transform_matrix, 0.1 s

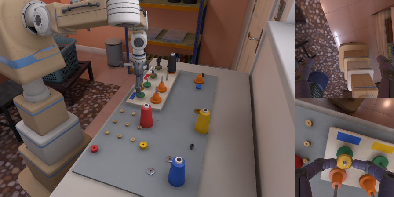R 248 -485 939, -1 0 -100, 88 47 0, 27, tips 0 -23 130, 0 21 131. L 454 134 1057, 0 0 -100, 0 -100 0, 126, tips 0 75 146, 0 -74 147. Base. Camera -383 -971 1480, 66 46 -60, 57 -82 0
right matrix: -0.474 0.881 -0.006 0.248 0.881 0.474 0.002 -0.485 0.005 -0.004 -1.000 0.939; gripper: 0.027; thumb: 0.000 -0.023 0.130; index: 0.000 0.021 0.131
left matrix: 1.000 -0.004 0.004 0.454 -0.004 -1.000 0.001 0.134 0.004 -0.001 -1.000 1.057; gripper: 0.126; thumb: 0.000 0.075 0.146; index: 0.000 -0.074 0.147
base: 0.000 0.000 0.000

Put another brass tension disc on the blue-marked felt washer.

right matrix: -0.474 0.881 -0.005 0.248 0.881 0.474 0.002 -0.486 0.004 -0.003 -1.000 0.919; gripper: 0.012; thumb: 0.000 -0.017 0.128; index: 0.000 0.012 0.127
